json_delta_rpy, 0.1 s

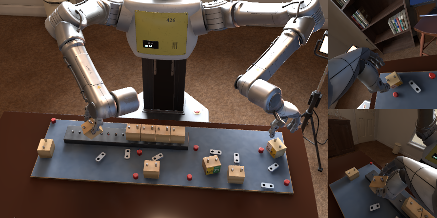R 614 -200 147, 17 -36 -92, -90 -43 0, 37, tips 14 23 134, 26 76 136, 7 77 135, -11 47 60. L 576 454 126, 0 0 -100, 49 -87 0, 60, tips 12 -13 134, 25 -89 135, 7 -89 135, -11 -44 71. Base. Camera 1442 102 1116, -69 -5 -72, -7 100 1

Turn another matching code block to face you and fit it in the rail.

{"right": {"position": {"x": 5.9, "y": -8.2, "z": -3.5}, "rotation": {"roll": -2.2, "pitch": -1.3, "yaw": 3.0}, "grip": 0.22}, "left": {"grip": 0.57}}
